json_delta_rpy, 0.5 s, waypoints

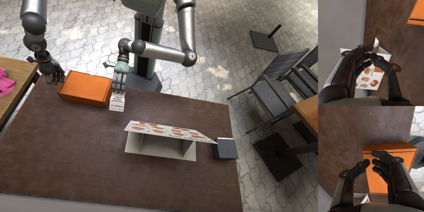R 698 -201 150, 10 2 -99, -97 -22 -10, 3, tips 0 -11 145, 23 10 147, 0 10 146, -23 9 146. L 628 137 206, 83 24 -49, -45 -20 -87, 0, tips 0 7 144, 23 -3 145, 0 -7 147, -23 -4 145. Base. Camera 999 395 883, -49 -4 -87, -36 92 16

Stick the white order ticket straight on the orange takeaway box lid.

{"right": {"position": {"x": 0.1, "y": -0.6, "z": 0.3}, "rotation": {"roll": 0.1, "pitch": 0.0, "yaw": 0.0}, "thumb": {"thumb_x": 0.0, "thumb_y": -0.4, "thumb_z": 0.2}, "index": {"index_x": 0.0, "index_y": -0.2, "index_z": -0.4}, "middle": {"middle_x": 0.0, "middle_y": 0.4, "middle_z": 0.1}, "ring": {"ring_x": 0.0, "ring_y": 0.4, "ring_z": 0.1}}, "left": {"position": {"x": 20.2, "y": -190.6, "z": 1.0}, "rotation": {"roll": 2.3, "pitch": -0.6, "yaw": -5.0}, "thumb": {"thumb_x": 0.0, "thumb_y": -3.3, "thumb_z": -1.7}, "index": {"index_x": 0.0, "index_y": -0.4, "index_z": -0.2}, "middle": {"middle_x": 0.0, "middle_y": 7.0, "middle_z": -3.1}, "ring": {"ring_x": 0.0, "ring_y": -0.4, "ring_z": -0.2}}, "base": {"forward": 0.0, "left": -0.1, "turn_left": 0.0}}
